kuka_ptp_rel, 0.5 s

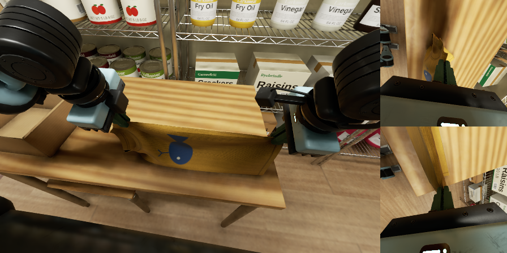R joints 141 45 -95 131 -91 86 -5, 432 -164 972, 31 0 -95, 95 1 31, 3. L joints 123 52 -72 134 87 -101 170, 425 207 982, 31 0 -95, 95 1 31, 3. Torso joints 355. Base. Head 8 50. Camera 207 11 1252, 64 9 -77, 14 -99 0

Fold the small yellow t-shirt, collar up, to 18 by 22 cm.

R: PTP_REL {A1 -3.62, A2 -1.89, A3 -1.65, A4 -7.90, A5 0.94, A6 -1.27, A7 -6.08}
R: GRIP(1.4)
L: PTP_REL {A1 -1.95, A2 -1.96, A3 -3.75, A4 -7.63, A5 -0.74, A6 1.90, A7 -5.15}
L: GRIP(0.7)
